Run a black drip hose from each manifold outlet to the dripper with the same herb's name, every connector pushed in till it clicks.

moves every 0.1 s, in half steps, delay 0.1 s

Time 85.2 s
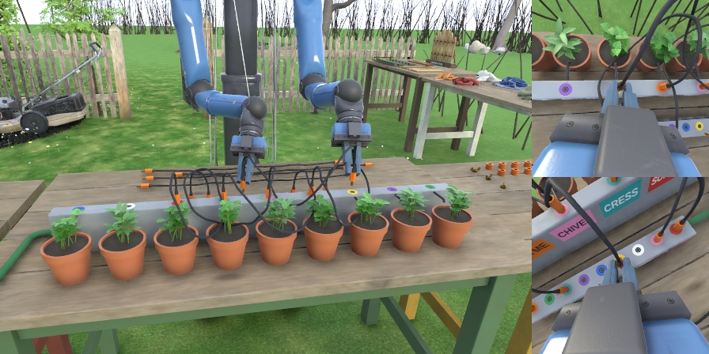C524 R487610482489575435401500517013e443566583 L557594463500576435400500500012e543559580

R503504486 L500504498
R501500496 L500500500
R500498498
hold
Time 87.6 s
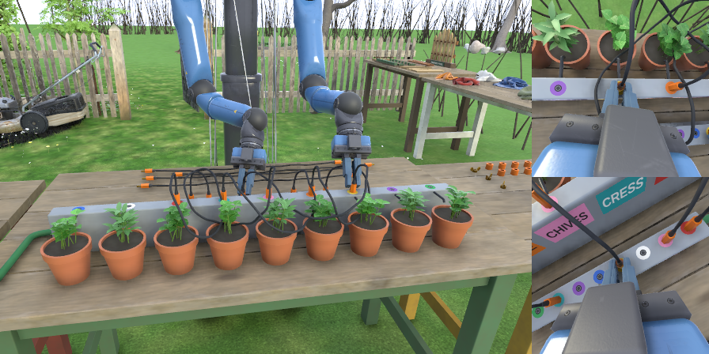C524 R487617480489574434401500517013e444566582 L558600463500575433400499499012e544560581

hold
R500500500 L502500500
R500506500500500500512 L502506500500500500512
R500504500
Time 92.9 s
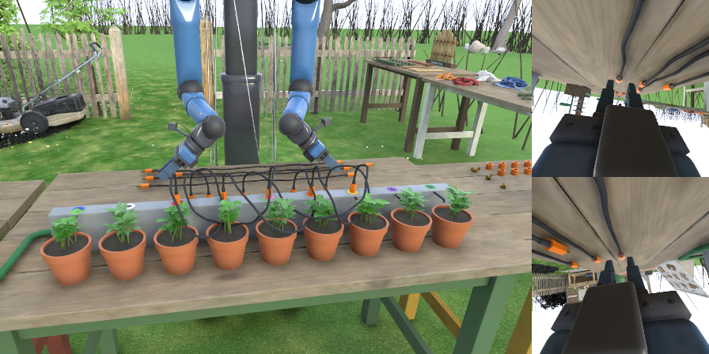C524 R418621519427567486519500402025e430568600 L565621545573567511485500599024e536568617

R449518490 L548518505
R463522493 L538522503
R474522495 L526522505
R484518497 L515518505
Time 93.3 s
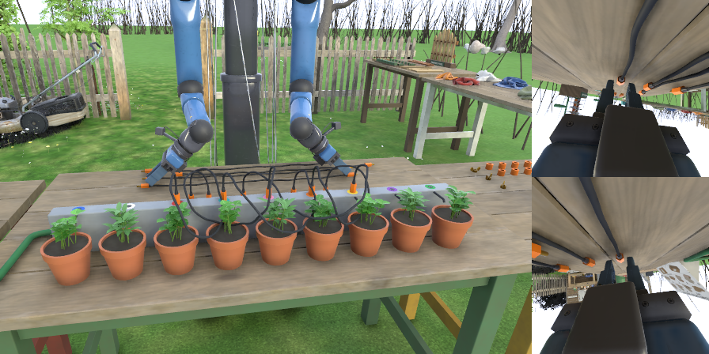C524 R407625517427567486519500402025e430568600 L575625546573567513483500598024e536568617

R492512498 L506512501
R498506500 L502506500
R500502500
L500502500
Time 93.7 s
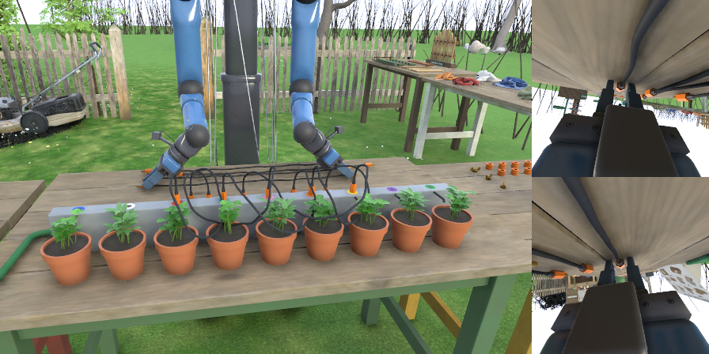C524 R406628516427567486519500402025e430568600 L576628547573567512483500599024e536568617

R500502500500500500476 L500502500500500500476
hold
hold
hold
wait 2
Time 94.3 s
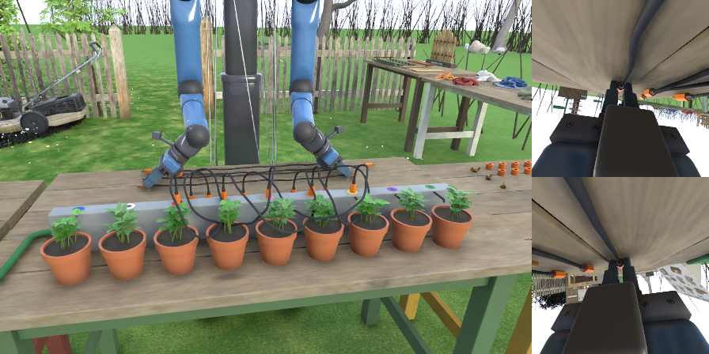C524 R406628517427567486519500402013e430568600 L576628547573567512483500599012e536568617

hold
hold
R501482496498504498500 L501482496498498502500
R501460494495506493500 L499460494493496505500
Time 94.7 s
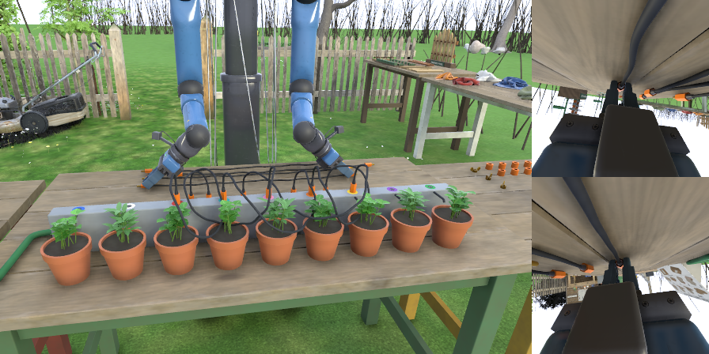C524 R406627517427567486518500402013e430568600 L576627547573567513483500599012e536568617

R500440490491510486500 L498438491488492510500
R497426483487516481500 L494426489483488513500
R493422472485520481500 L489422482477488516500
R491424462486520479500 L485424475473488515500
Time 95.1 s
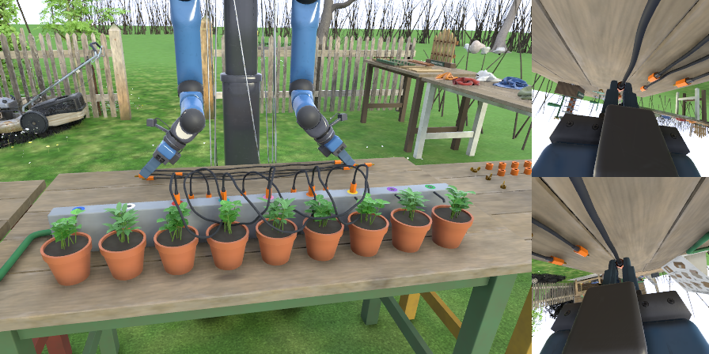C524 R406613513434574487508490401013e431568598 L575613544566575509476510597012e536568619

R489426453486520477500 L484426468471488515500
R490426449484520477500 L482428466468488516500
R490428449484520478500 L480428466470488517500
R489428451484520478500 L480428468471488515500
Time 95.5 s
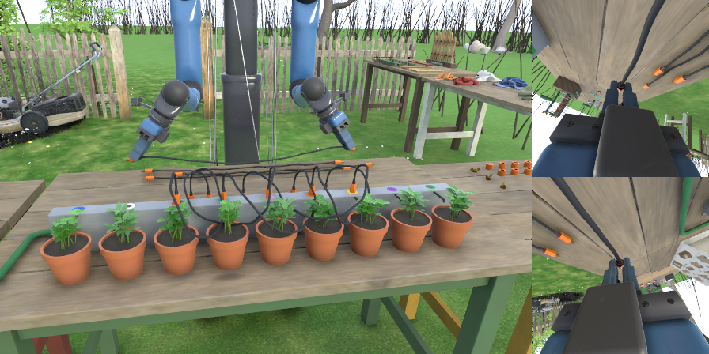C524 R403596503446583487490479403013e431567586 L571596537556583496465528589012e536568616

R488430449484520478500 L480432466472486517500
R489436443484520477500 L476438465474484519500
R489454431484520477500 L471454460476484520500
R489470422484520477500 L466472457475484522500
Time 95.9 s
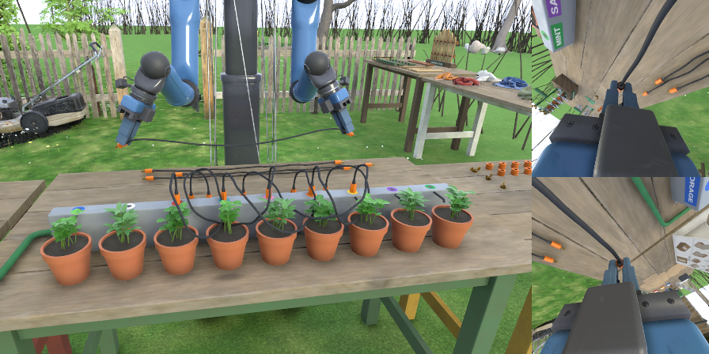C524 R401582490459590484471470409013e428563570 L566582530545588484451540577012e537567609

R488482416484520477500 L460482453477484522500
R489488410484520477500 L458488453479484522500
R489490408482520478500 L458492453479484524500
R489490408482520478500 L456492453479484526500
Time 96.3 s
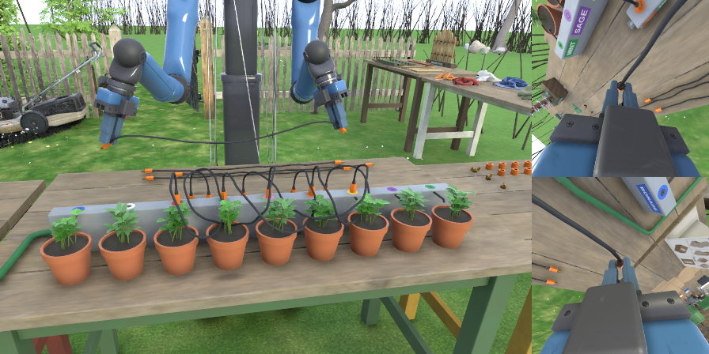C524 R398578471473594479451467419013e424556554 L557578519533591473434542563012e537566602

R489490410482520476500 L454490452481482525500
R493490413483520474500 L450490453483482525500
R499494431482520476500 L433494456485484524500
R508498451482520478500 L418496461487482524500
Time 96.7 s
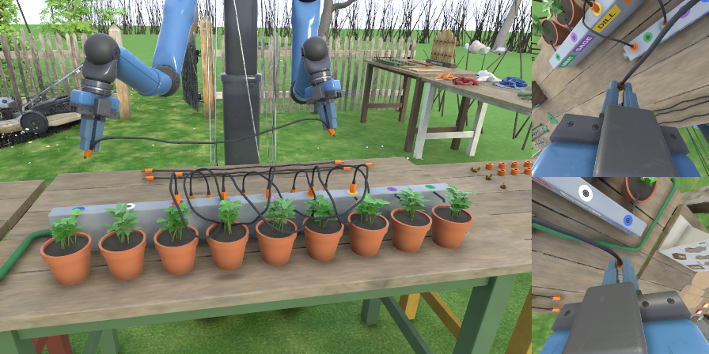C524 R396576454485594471435468431013e420549544 L548577510521591465421537549012e536566598

R515500474484518478500 L406498469489484522500
R520500492486518479500 L399500476490486518500
R521502498485516481500 L396500478491484517500
R523502496485516481500 L397500476491484517500
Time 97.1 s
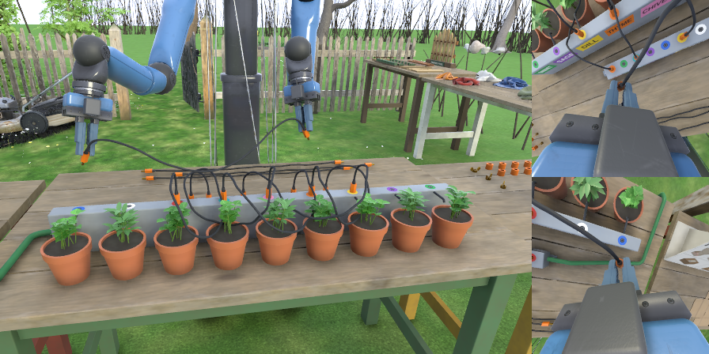C524 R399576446495592461421473445013e418548543 L527577502511591460410527535012e532564594

R523504496487516481500 L397502474489486516500
R525504495487516481500 L399506474485486515500
R535508497485516481500 L400518480485486515500
R545514499485516481500 L401528485483486515500
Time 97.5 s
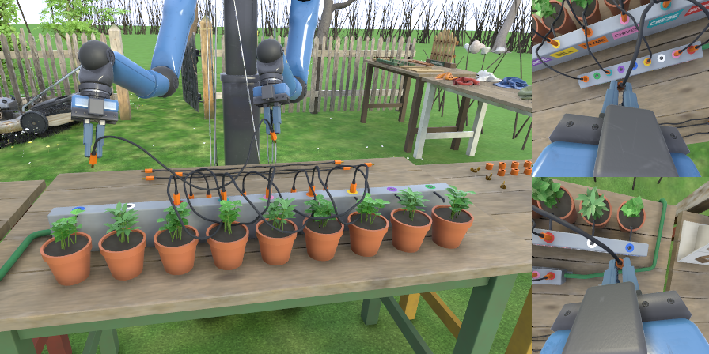C524 R405577445503587451410481460013e420552549 L501578496505587451404517520012e524563591

R551518500487516481500 L407536486483486515500
R554520496487516481500 L413546487483486515500
R549526491485516481500 L423560487481486515500
R541534488487516481500 L436574483481486515500
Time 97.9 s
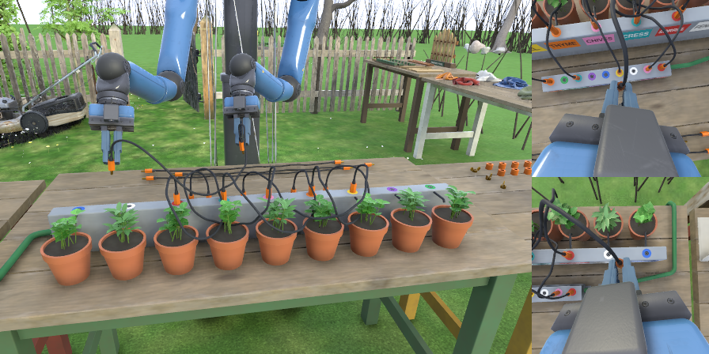C524 R416582444509580441404491473013e424557556 L481587493502581441401508508012e520563593

R532540484491512484500 L460586478486490511500
R520540481494508491500 L483588470492494509500
R511538484 L500570459
R507530487498500500500 L510546451
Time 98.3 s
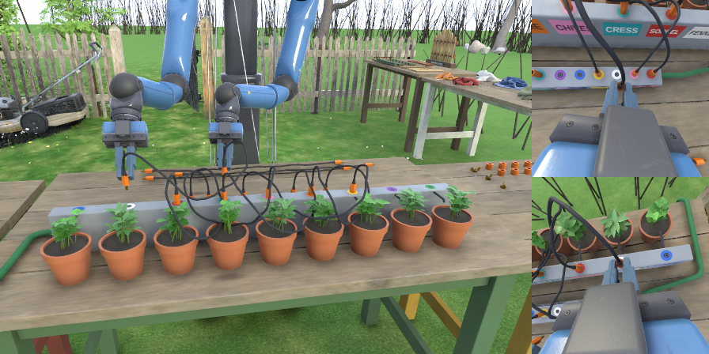C524 R422590441511576435402499482013e425558557 L473606487500575434400501500012e517561591

R502520490 L510524457498500500500
R501512494 L508512471
R500504498 L505504487
L503500494
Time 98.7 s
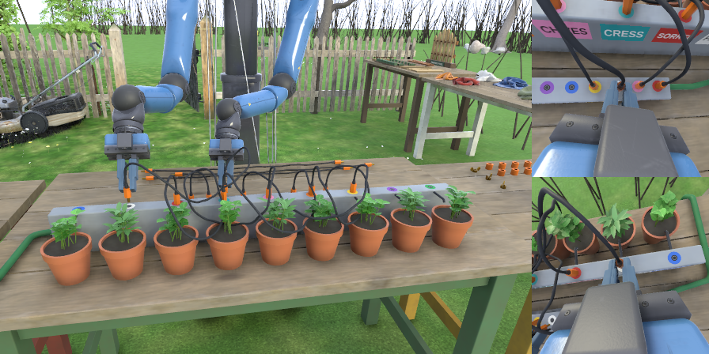C524 R423595438511575435402499482013e426557556 L474611479500575434400500500012e516559586

hold
R500500500
hold
hold
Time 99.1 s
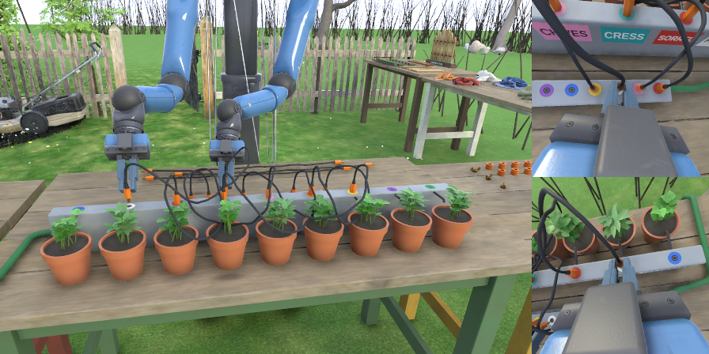C524 R423595439511575435402499482013e426557556 L475611479500575434400500500012e516559585

R498502500500502498500 L502504500
R496506499498502498500 L504508501500500502500
R498508502 L504510499
R500510502 L502510498
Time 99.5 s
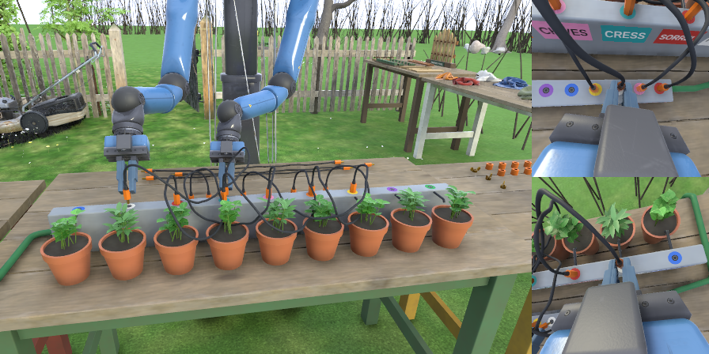C524 R422596438511575435402500483013e425557556 L475612478500575434400500500012e516559586

R500510500 L500508500
R500514500 L500512502
R500528502504500501500 L502526502504498499500
R498548502508500502500 L506544503509498498500
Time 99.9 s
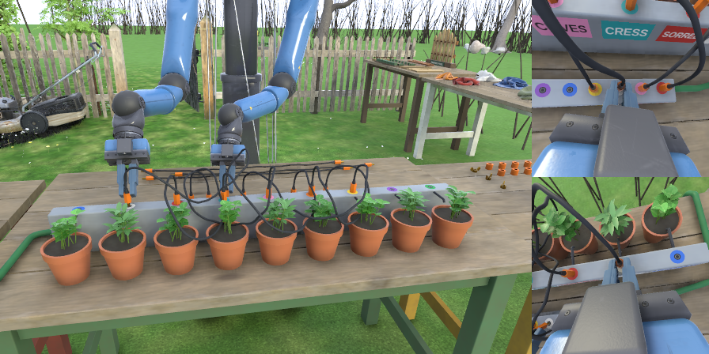C524 R423598438512574434402500482013e425557556 L475614478500574433400500500012e516559585

R498564502514500501500 L507560505513500498500
R497576504518500502500 L509568506517500497500
R497578504 L511570506519498496500
R498568502 L509558504517498495500
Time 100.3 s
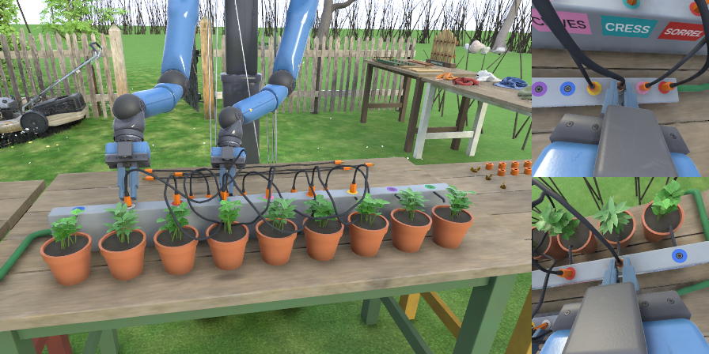C524 R423601438511575434402500482013e425556554 L475617479500575433400499500012e515557583

R498544502512500500500 L506540503511498496500
R500522502506500501500 L504518501504500499500
R500506500504500501500 L502506498502500498500
R500496500502500500500 L500496498500500498500
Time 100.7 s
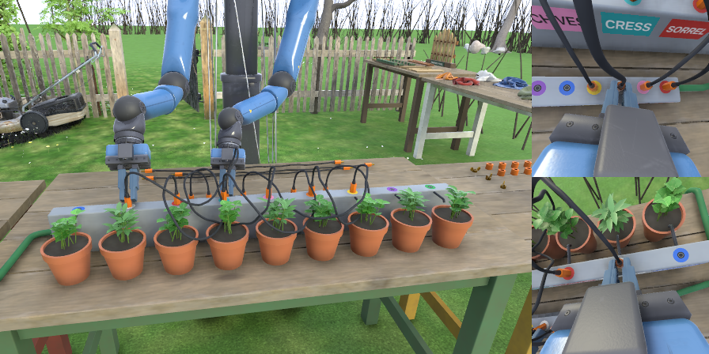C524 R423601438512575434402500482013e425558556 L475617479500575433400499500012e516559585

R500494500 L500494498
R500492500
hold
hold
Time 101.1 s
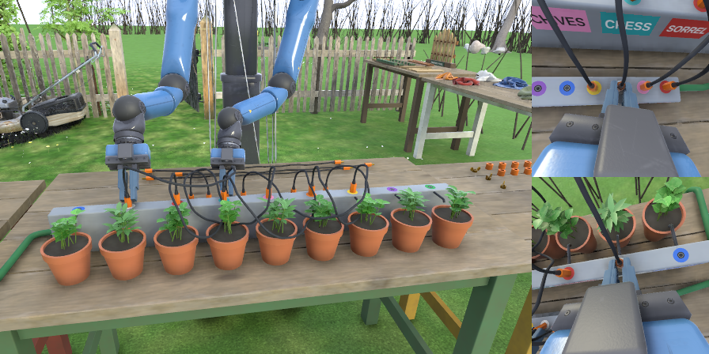C524 R423601438512575435402500482013e425557556 L475617479500575434400500500012e516559585

hold
hold
hold
hold
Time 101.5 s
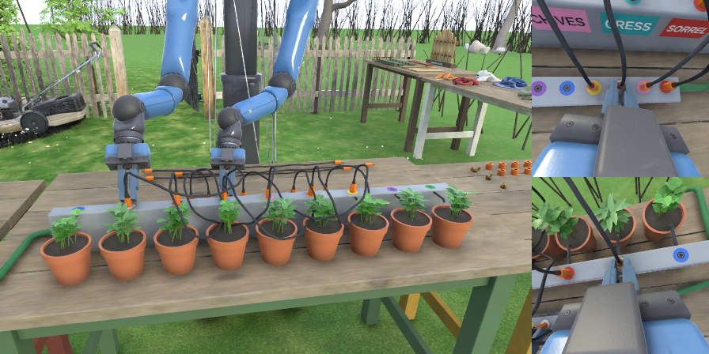C524 R423601438512575435402500482013e425557556 L475617479500575434400500500012e516559585

hold
R500500502 L500500500
R500506502498500500512 L500506500498500502512
R500504500 L500504498
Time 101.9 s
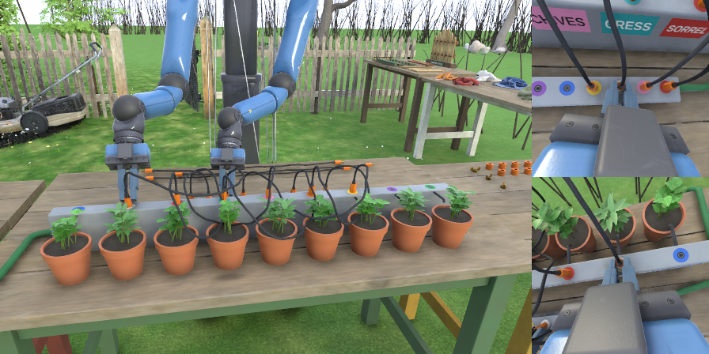C524 R423601438512575435402500482013e425557556 L475617479500575434400500499012e516559585

R500502500 L500502498
R500500500 L500500498
R500498500 L500498500
R498494508 L500494510
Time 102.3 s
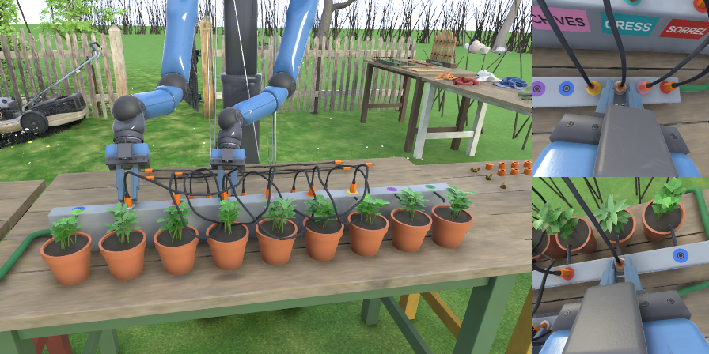C524 R423601438512575435402500482025e425557556 L475617478500575434400500500024e516559585

R499486514500500502500 L500488520500500498500
R497476524503496505500 L501478535505504495500
R497466528508492510500 L501470545510508492500
R495454526511486516500 L506466552515514487500
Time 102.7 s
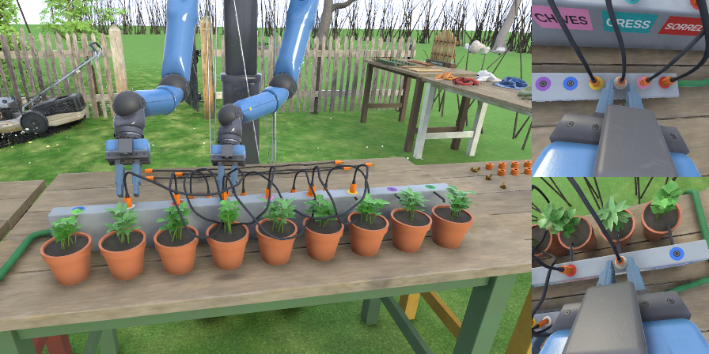C524 R422596442511576436402498480025e425558558 L475613484501576436400502502024e518561590

R496446522514480521500 L512460553520518483500
R496444522518480524500 L521454549522518482500
R495448524517480526500 L528450542522518480500
R498462532518478524500 L533452539524520480500
